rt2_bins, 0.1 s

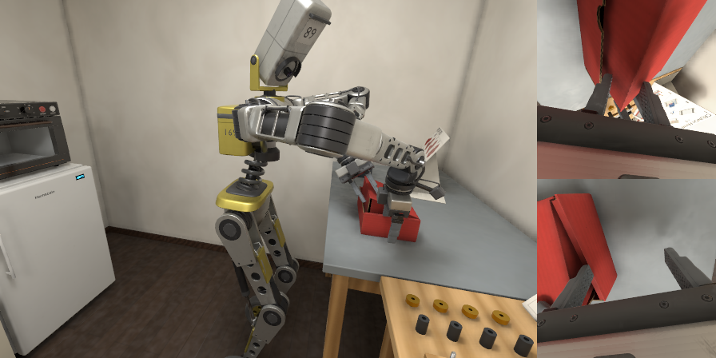R 440 -179 73, 1 23 -97, 1 -97 -23, 100. L 394 -68 112, 56 -38 -73, 80 0 61, 40. Base. Camera 279 -882 418, -25 91 -32, 96 27 2

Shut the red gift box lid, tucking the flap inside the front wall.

0 128 128 128 128 128 128 23 123 128 124 128 137 127 93 128 128 128
